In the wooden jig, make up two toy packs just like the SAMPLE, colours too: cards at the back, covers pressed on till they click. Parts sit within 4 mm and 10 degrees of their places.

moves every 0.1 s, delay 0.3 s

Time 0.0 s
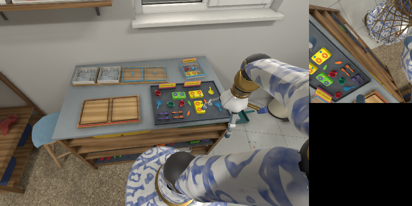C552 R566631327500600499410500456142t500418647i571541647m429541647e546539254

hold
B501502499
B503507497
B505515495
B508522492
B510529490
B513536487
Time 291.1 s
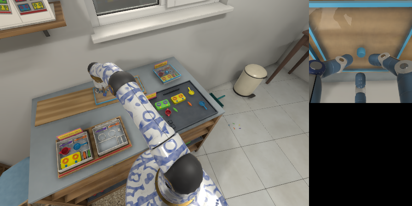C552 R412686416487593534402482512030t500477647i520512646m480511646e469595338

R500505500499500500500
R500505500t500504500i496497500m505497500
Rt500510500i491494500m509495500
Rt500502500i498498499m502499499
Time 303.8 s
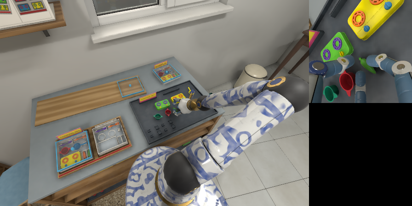C552 R528689380460579547552562441023t500480647i517510647m483510647e580573309

Rt500505500i496497500m504498500
R500500500t500501500i499499500m501500500
Rt500502498i495498497m505498497
Rt500502498m505498497
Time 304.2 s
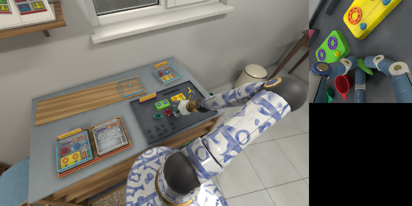C552 R529692380460579547552561441013t500486647i513508647m487507647e581576310

R500498500500499500500t500504498i494497497m507497497
R500489500500498499500m505498498
R499477500501496496500t500502500
R494464498504489489500
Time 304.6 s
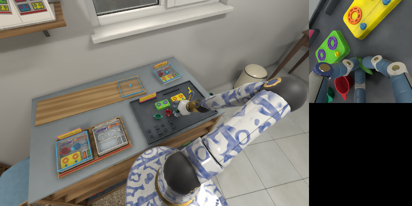C552 R528692380460579547552561441007t500490645i511505645m489505646e580576310

R487459496507481482500
R474471489507474478500
R463486482507471476500e420451517
R459494482507470475500e406458520
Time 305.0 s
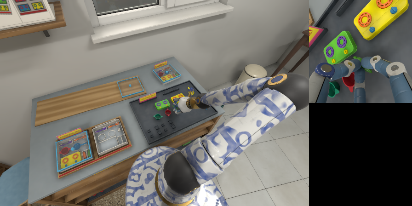C552 R528683379462581546562559447003t500492645i510504645m491504645e576567307

R459496484506470475500e411472512
R463498487504471477500e424483504
R465499489503472478500e432489498
R465499488502472479500e436493494
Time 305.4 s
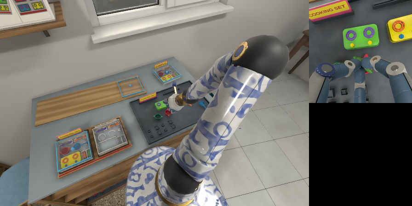C552 R515674373473587542592535486003t500492645i510504645m491504645e545547312

R464499486501471479500e440496488
R464500483500470478500e442498482
R464501478499469477500
R464500472498467477500
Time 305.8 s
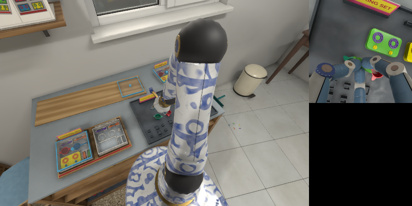C552 R501674367486591539596503528003t500492645i510504645m491504645e515542312

R466500468496466478500
R468500466495467478500
R467500466494467479500
R466500465493467479500
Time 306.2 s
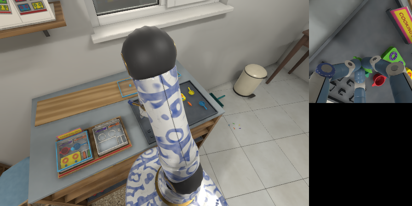C552 R488674360497594535574478564003t500492645i510504645m491504645e491541302

R466500465492466479500
R463501466491467481500
R461502467489470482500
R466507472489474485500
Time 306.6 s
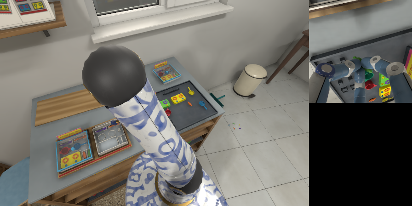C552 R473673344513595530518468593003t500492645i510504645m491504645e480542290

R475514480491479489500
R486515488494487493500
R494508495497495497500
hold
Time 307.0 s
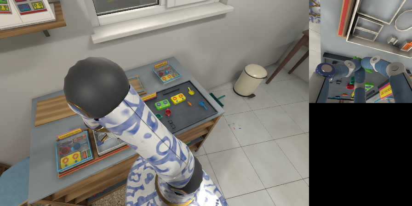C552 R458675330527593526468483593003t500492645i510504645m491504645e473546288

hold
R500509501501500502500
R500517503502501503500
R500516502
